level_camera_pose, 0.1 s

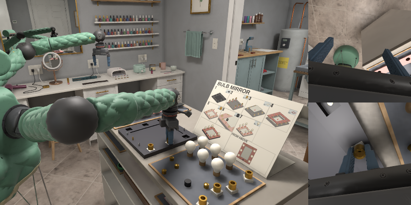R 63 518 896, -1 100 0, 24 0 -97, 23. L -406 303 1682, 0 100 0, 94 0 -34, 110. Base. Camera 552, -1 35 94, 100 2 0
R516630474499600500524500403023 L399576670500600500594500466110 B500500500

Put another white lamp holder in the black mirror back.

R516630474500600500524500403015
